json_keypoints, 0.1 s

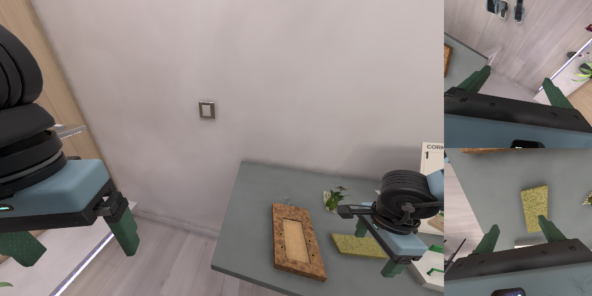R 365 -420 67, -3 -16 -99, 98 -20 0, 82. L 320 161 284, 0 0 -100, 0 100 0, 110. Base. Head -6 29. Camera 198 -9 490, 87 -9 -49, -10 -100 0
{"right": {"points": [369.2, -401.2, 185.8, 315.1, -410.1, 67.5, 415.1, -430.1, 67.2]}, "left": {"points": [319.5, 160.8, 404.2, 319.6, 225.7, 284.2, 319.4, 95.7, 284.2]}, "base": [0.0, 0.0, 0.000], "head": [-0.098, 0.510]}

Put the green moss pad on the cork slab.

{"right": {"points": [395.9, -415.7, 175.4, 342.0, -424.6, 57.0, 441.9, -445.0, 57.0]}, "left": {"points": [319.9, 160.6, 404.1, 319.9, 225.6, 284.1, 319.8, 95.6, 284.1]}}
